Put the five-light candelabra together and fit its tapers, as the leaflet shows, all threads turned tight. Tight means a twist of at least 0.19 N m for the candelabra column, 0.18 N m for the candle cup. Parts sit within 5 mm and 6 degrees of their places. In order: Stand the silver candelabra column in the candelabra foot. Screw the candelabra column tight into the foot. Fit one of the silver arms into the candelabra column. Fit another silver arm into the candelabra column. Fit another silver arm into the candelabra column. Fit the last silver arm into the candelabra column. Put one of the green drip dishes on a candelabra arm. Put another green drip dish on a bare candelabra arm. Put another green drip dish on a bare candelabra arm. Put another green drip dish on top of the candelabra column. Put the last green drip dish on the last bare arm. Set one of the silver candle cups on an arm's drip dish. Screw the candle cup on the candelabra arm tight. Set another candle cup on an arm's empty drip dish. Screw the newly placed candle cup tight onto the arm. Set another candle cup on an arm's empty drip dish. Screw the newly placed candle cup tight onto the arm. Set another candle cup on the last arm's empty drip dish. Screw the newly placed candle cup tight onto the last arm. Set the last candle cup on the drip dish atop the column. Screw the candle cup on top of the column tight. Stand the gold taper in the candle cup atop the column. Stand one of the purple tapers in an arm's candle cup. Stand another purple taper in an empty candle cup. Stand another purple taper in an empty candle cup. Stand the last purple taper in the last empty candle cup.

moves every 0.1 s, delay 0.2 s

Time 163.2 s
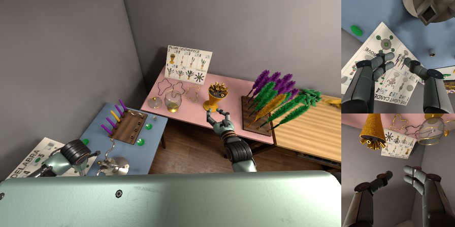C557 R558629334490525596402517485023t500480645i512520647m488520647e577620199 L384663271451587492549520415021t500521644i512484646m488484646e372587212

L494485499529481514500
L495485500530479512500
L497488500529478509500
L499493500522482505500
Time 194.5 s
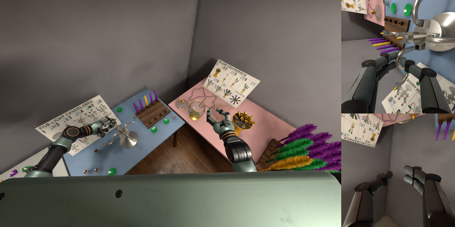C557 R558629334490525596402517485023t500480645i512520647m488520647e577620199 L403673338544565561458576450003t500511645i512492646m488491646e385609227

L501503499498501503500
L501501499
L501500499
hold
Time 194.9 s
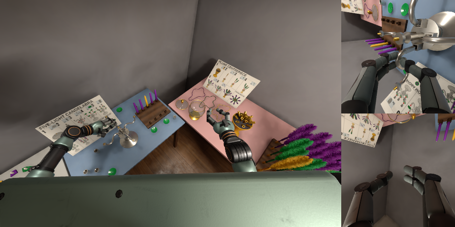C557 R558629334490525596402517485023t500480645i512520647m488520647e577620199 L403674338543568559456573448003t500511645i512492646m488491646e386610228

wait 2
L501500499499500501500
L501501499
L501502499
L501502499
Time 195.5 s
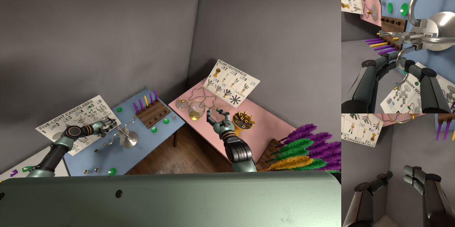C557 R558629334490525596402517485023t500480645i512520647m488520647e577620199 L403675338543569559455573448003t500511645i512492646m488491646e386610228

L501502499
L500502499
L500503499
L501504499
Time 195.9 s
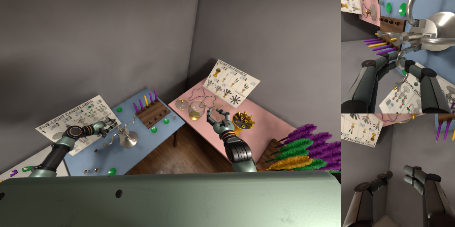C557 R558629334490525596402517485023t500480645i512520647m488520647e577620199 L403676338543569559455572448003t500511645i512492646m488491646e387611228

L501505499
L501505499
L501505499
L500504499
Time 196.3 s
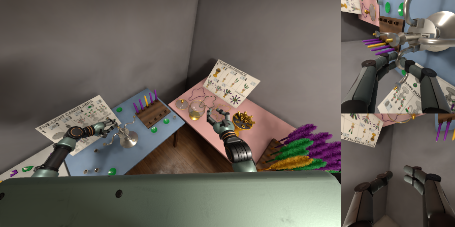C557 R558629334490525596402517485023t500480645i512520647m488520647e577620199 L403678338543569559455572448003t500511645i512491646m488491646e388612229

L500504499
L501504499
L501504499
L500503499
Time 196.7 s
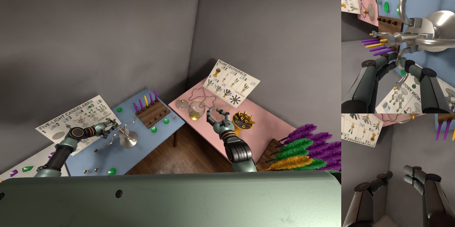C557 R558629334490525596402517485023t500480645i512520647m488520647e577620199 L403681338543569558455572448003t500511645i512491646m488491646e390614229

L500502499
L501501500
hold
L500500499
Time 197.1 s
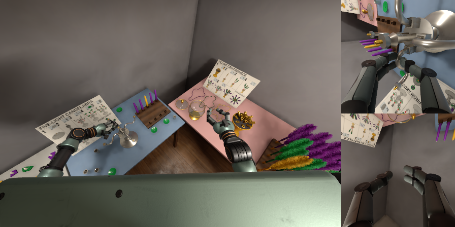C557 R558629334490525596402517485023t500480645i512520647m488520647e577620199 L403683338543569559455572448003t500511645i512491646m488491646e391614230

hold
hold
Lt500483492i500513494m500513494
Lt500494497i500505498m500505498
